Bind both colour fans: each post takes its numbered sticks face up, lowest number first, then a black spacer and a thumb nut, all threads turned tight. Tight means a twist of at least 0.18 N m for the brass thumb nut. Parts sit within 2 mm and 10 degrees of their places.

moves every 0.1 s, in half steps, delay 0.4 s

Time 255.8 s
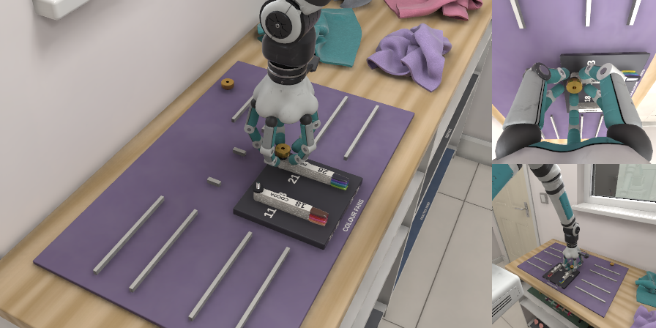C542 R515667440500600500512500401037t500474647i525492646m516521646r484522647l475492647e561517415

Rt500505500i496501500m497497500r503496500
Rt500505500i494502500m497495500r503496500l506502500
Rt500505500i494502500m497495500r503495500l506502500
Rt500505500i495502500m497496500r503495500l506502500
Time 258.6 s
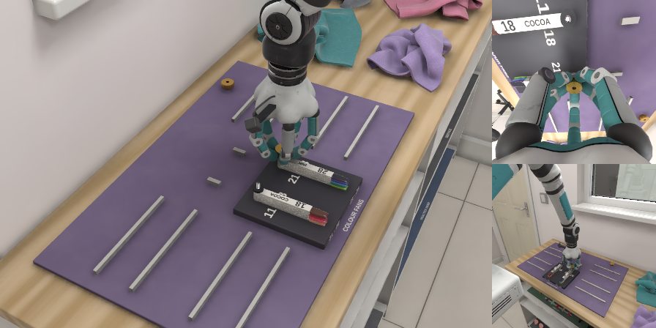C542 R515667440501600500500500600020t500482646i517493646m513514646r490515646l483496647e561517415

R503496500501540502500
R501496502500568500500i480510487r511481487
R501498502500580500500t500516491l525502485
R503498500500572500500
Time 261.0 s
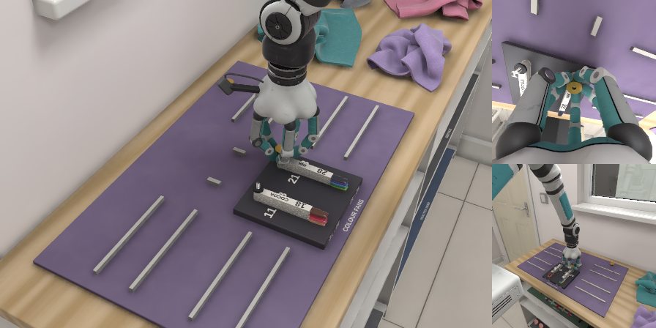C542 R515667440500600500591500542020t500482646i516491646m510515646r492516646l486490646e561517415

Ri501500500m500501500r499500500l500499500
Rt500499500r499500500l500499500
Ri501501500m500501500r499500500l500499500
Rt500498499i503500499m501502499r498502499l498499499
Rt500493500i508500500m504505500r495505500l492498499
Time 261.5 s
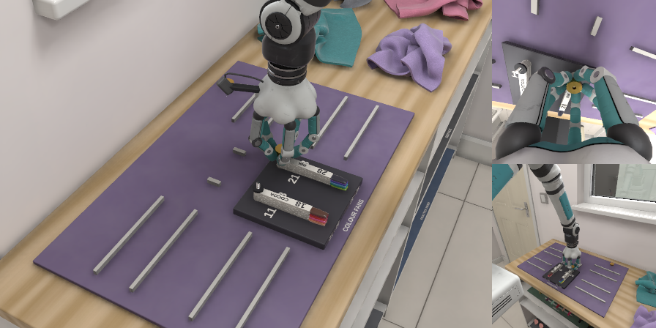C542 R515667440500600500591500542023t500481647i517490647m511516646r492518646l484490647e561517415

Rt500491499i509500500m505506500r494505500l490500499
Rt500494500i507501501m504504501l492501500
Ri503501500r497501500l496502500
hold
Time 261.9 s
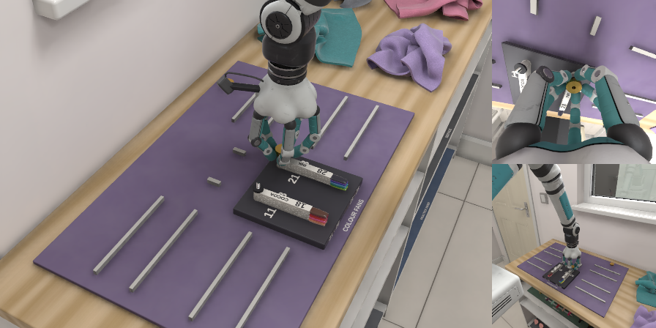C542 R515667440500600500591500541026t500479646i519490646m512518646r490519646l482489647e561517415

Rr499500500l500501500
hold
hold
hold
hold
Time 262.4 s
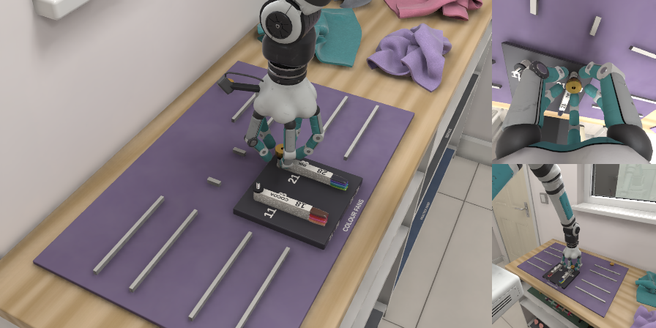C542 R515667440500600500591500541040t500472646i526491646m516522647r484523646l474491646e561517415

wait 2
R502482499500486500500t500496500i504499500m503504500r497503500l496499500
R507466497500470500500t500493500i508498500m505506500r495506500l493498500
R526468484500458500500t500491500i509497500m506508500r494508500l491498500
R547484473500452500500
R561500461500448500500
R564512459500448500500
R547530470500454500500i501500500
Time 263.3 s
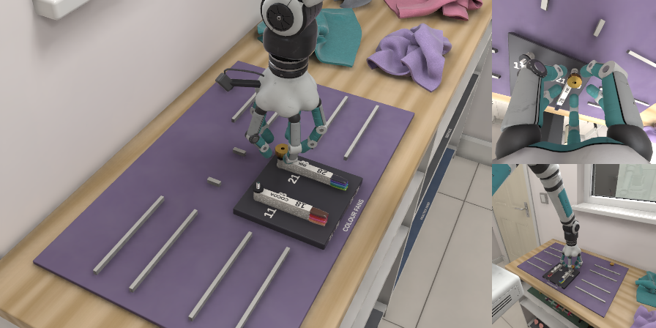C542 R516663439500600500584500554049t500467646i531490646m519526647r481526646l469490646e563515414

R526544484500464500500
R512544496499480498500
R503534500
R501516502
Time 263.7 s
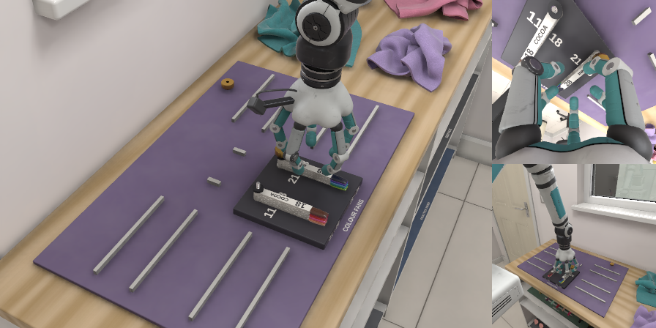C542 R528664432500600500559500581060t500462646i536488646m523531647r478531646l464489646e567509411

R503504500
hold
hold
Rt500501500i499501500m499498500r501499500l501500500
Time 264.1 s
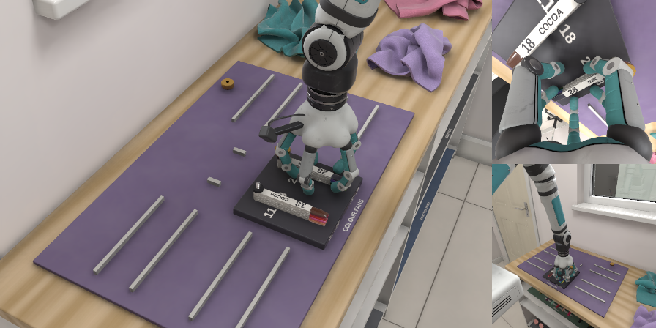C542 R530672431501600500548500588060t500462646i536488646m523531647r478531646l464489646e563514413

Rt500505500i496502500m497496500r503496500l504501500
Rt500508500i492503500m495493500r505493500l508502500
Rt500510500i490503500m493491500r506492500l510503500
Rt500511500i489503500m493491500r507491500l511504500
Rt500503499i496501498m497496498r502496498l504502498
Rt500506498i491503496m494492496r505492497l509504496
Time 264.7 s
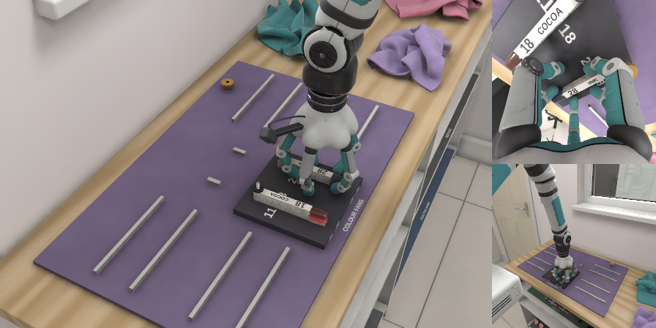C542 R530673431501600500548500588057t500463646i535489646m522529647r478530646l465489646e562515413

Rt500509496i487505494m492489494r507490494l512505494
Rr507491496
Rt500505498i492504497l508504497
Rm496493497
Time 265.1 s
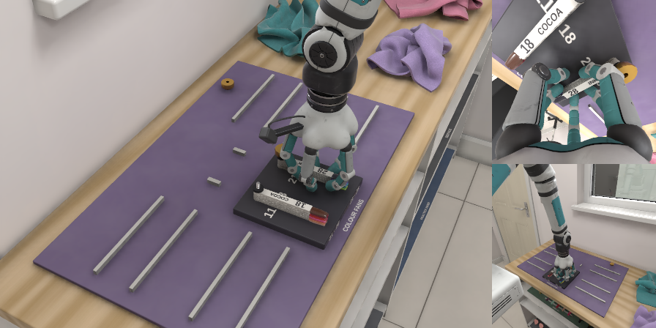C542 R530673431501600500548500588035t500475646i525491647m515520647r485521646l475491647e562515413

hold
hold
R502494499
R502492499
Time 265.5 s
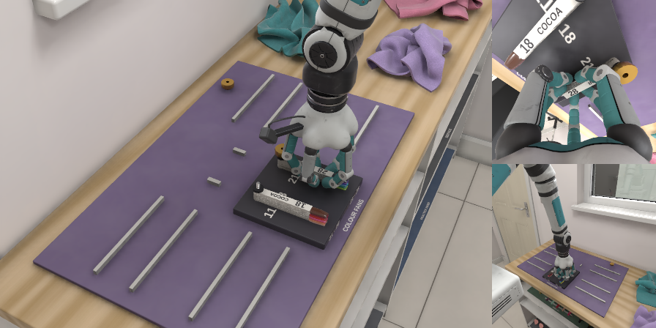C542 R530673431501600500548500588022t500483642i517492643m511516645r489517644l482492644e562515413

R503488500
R501486502m496493496
R501484502
R501482502
R503478500
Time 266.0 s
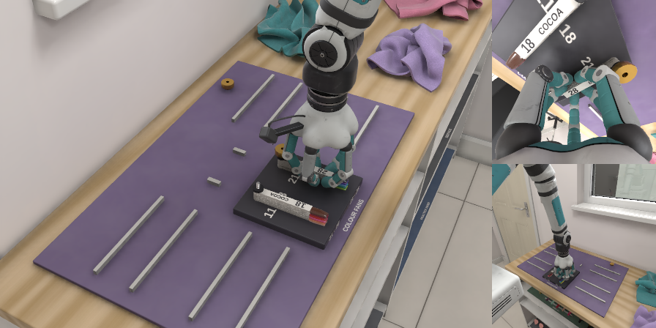C542 R530672430501600500548500588022t500483642i516492643m511517645r489517644l483492644e563515413

R502480499t500501500i497504498m497492496r503493497l504504498
R502488499i498504499m498494497r501495498l502504499
Ri498501500l502501500
Rt500493504i509497505m506509505r494508505l491497505
